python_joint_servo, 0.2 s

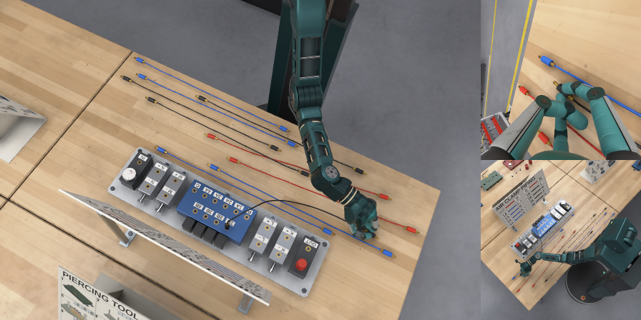R joints -36 25 68 71 -47 105, 462 455 25, 9 61 -79, -12 -78 -61, 19, tips 0 29 104, 9 5 151, -12 7 153. Torso joints 670. Base. Camera 975 245 1233, -40 -19 -90, -46 89 2
arm.servo_j([-0.636, 0.429, 1.183, 1.237, -0.813, 1.836])
arm.gripper.move(0.019)
arm.move_thumb(0.000, 0.029, 0.104)
arm.move_index(0.009, 0.005, 0.151)
arm.move_middle(-0.012, 0.007, 0.153)
torso.move(0.670)
base.move(0.000, 0.000, 0.000)

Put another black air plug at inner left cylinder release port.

arm.servo_j([-0.617, 0.402, 1.326, 1.147, -0.879, 1.952])
arm.gripper.move(0.004)
arm.move_index(-0.002, -0.001, 0.144)
arm.move_middle(0.003, -0.001, 0.143)
